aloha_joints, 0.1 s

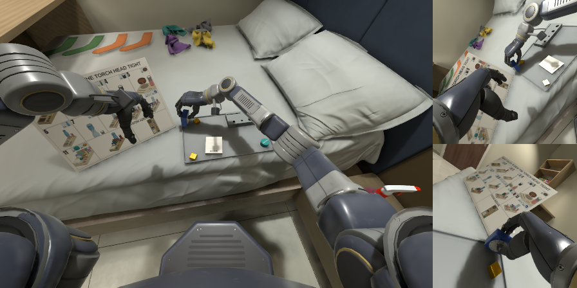R joints -2 67 -56 36 106 -56 -71, 615 140 264, 6 42 -91, 12 90 42, 23, tips 15 26 124, 24 64 125, 6 64 125, -10 42 57, -21 41 51. L joints 71 94 -62 125 84 -84 45, 404 213 426, 0 0 -100, -99 17 0, 81, tips 15 1 124, 23 -94 126, 7 -95 125, -10 -41 66, -21 -39 59. Torso joints 257. Base. Head 0 54. Camera 106 1 756, 58 0 -82, 0 -100 0
[1.245, 1.649, -1.083, 2.182, 1.462, -1.465, 0.791, 0.84, 0.015, 0.001, 0.124, 0.023, -0.094, 0.126, 0.007, -0.095, 0.125, -0.010, -0.041, 0.066, -0.021, -0.039, 0.059, -0.030, 1.170, -0.986, 0.624, 1.858, -0.977, -1.233, 0.24, 0.015, 0.026, 0.124, 0.024, 0.064, 0.125, 0.006, 0.064, 0.125, -0.010, 0.042, 0.057, -0.021, 0.041, 0.051, 0.257, 0.000, 0.000, 0.000, -0.001, 0.950]

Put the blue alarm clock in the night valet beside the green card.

[1.244, 1.646, -1.088, 2.186, 1.457, -1.463, 0.793, 0.84, 0.015, 0.001, 0.125, 0.023, -0.094, 0.126, 0.006, -0.095, 0.125, -0.010, -0.041, 0.066, -0.021, -0.039, 0.059, 0.150, 1.142, -1.097, 0.921, 1.784, -0.894, -0.998, 0.09, 0.017, 0.047, 0.118, 0.023, 0.056, 0.123, 0.006, 0.053, 0.121, -0.010, 0.042, 0.056, -0.021, 0.041, 0.051, 0.258, 0.000, 0.000, 0.000, -0.002, 0.950]
